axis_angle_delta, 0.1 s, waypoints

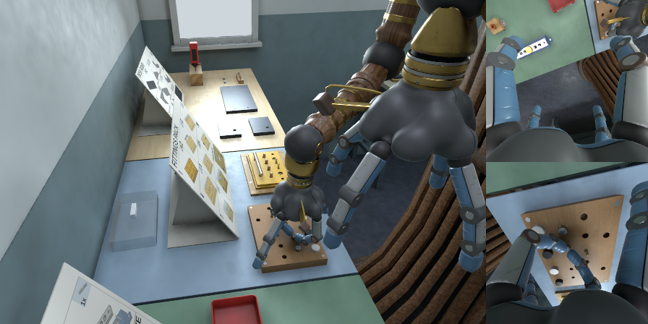R 496 -27 31, 0 0 -100, 45 -89 0, 8, tips 0 -13 163, 136 0 166, 0 14 163, -135 0 167. L 491 239 362, 0 -1 -100, 26 -97 0, 195, tips 0 110 179, 110 0 179, 0 -110 179, -110 0 179. Base. Camera 785 516 672, -23 -80 -56, -96 28 -2

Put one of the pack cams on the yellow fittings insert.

right position: -0.1 -0.3 1.6; rotation: 0.31 0.41 0.86 0.4; gripper: 0.0; thumb: 0.0 0.1 -0.1; index: -0.2 0.0 0.2; middle: 0.0 -0.3 -0.2; ring: 0.0 0.0 -0.1
left position: 0.0 0.0 0.0; rotation: 0.34 -0.56 -0.76 0.6
base: 0.0 0.0 0.0
